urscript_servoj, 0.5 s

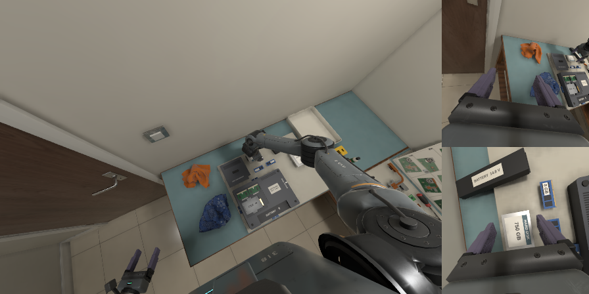R joints 40 33 -82 58 -57 -49 19, 411 -386 75, 0 -46 -89, -100 0 0, 86. L joints -48 81 -48 120 47 4 -123, 182 333 259, 70 -38 -61, -29 -93 24, 80. Torso joints 705. Base. Head -25 68. Camera 212 -24 1013, 34 -16 -93, -42 -91 0
servoj([0.6899, 0.5788, -1.4329, 1.0210, -0.9993, -0.8534, 0.3320]) # right
rq_move(22) # right
servoj([-0.8432, 1.4174, -0.8459, 2.0867, 0.8191, 0.0618, -2.1464]) # left
rq_move(38) # left
set_torso([0.705])
set_base([0.000, 0.000, 0.0000])
set_head([-0.4357, 1.1864])

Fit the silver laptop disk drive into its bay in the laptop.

servoj([0.6789, 0.5377, -1.4581, 0.9278, -0.9209, -0.8180, 0.2711]) # right
set_base([0.000, 0.000, -0.0002])
set_head([-0.4345, 1.1867])
